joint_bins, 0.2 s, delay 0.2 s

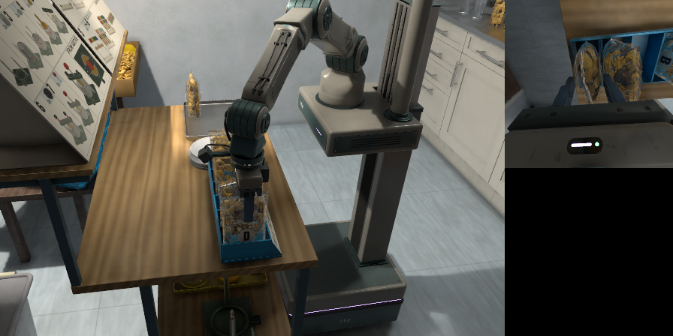R joints -49 56 6 60 -6 64 57, 470 527 132, 1 -1 -100, -2 -100 1, 49. Torso joints 594. Base. Camera 601 1286 747, -16 -82 -55, -98 18 1

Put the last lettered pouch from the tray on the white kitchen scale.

132 113 127 136 130 134 131 115 128 128 128 128
